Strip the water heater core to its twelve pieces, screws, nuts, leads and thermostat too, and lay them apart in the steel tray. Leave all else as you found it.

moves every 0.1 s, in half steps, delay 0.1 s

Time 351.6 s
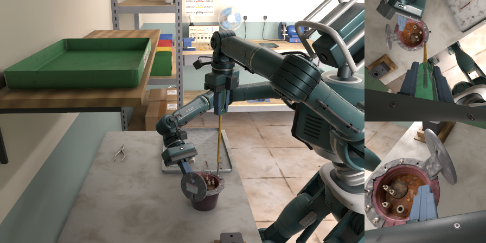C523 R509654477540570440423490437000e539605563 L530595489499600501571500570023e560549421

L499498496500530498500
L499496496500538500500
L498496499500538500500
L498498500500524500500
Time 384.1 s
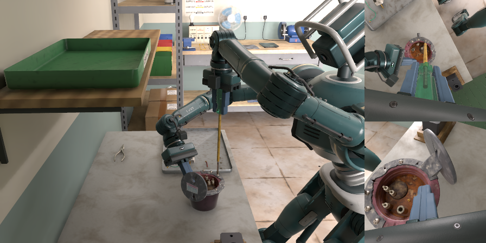C523 R509654477540570440423490437000e539606563 L529595490499600500572501430023e554558421

L500512498500452498500
L500514498500406498500
L500514500500390498500e514476497
L500516500500390498500e516474498
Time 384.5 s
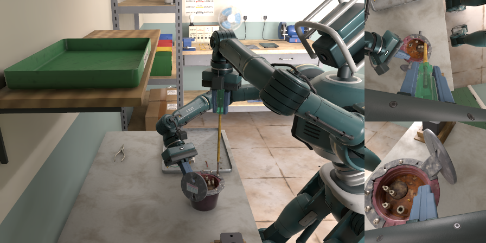C523 R509654477540570440423490437000e539606563 L529595489499600501595501468023e555556420

L500516500500390498500e515478500
L500516500500388498500e515480502
L498516500499388496500e516478504
L499516502499390496500e516476506
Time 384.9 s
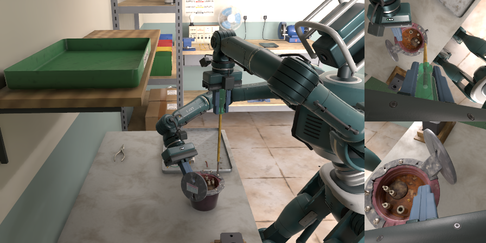C523 R509654477540570440423490437000e539606563 L530595489499600500582501557023e560548421

L500516502500388498500
L500516502500388498500
L499516502501388498500
L499516502501388496500
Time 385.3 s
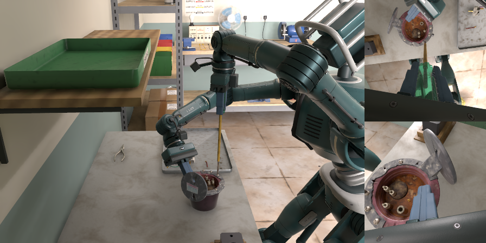C523 R509654477540570440423490437000e539605563 L530595490499600500513500599023e565543423

L499516502501388496500e522472515
L499516502501388498500
L499516502500390498500
L497516503500396498500
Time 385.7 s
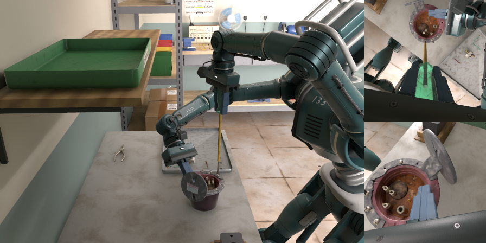C523 R509654477540570440423490437000e539605563 L530595490499600500436499577023e570536427

L496516501501434498500
L498516500501476498500
hold
hold
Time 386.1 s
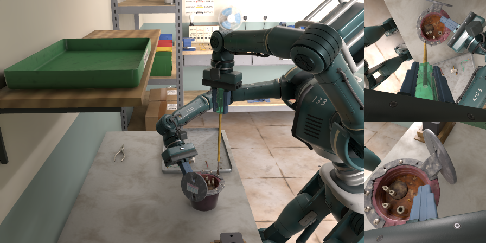C523 R509654477540570440423490437000e539605563 L530595490499600500417499556023e572534428

L498506500502544500500
L498498500502588500500
L500496500502602500500e478524485
L500494500500604500500
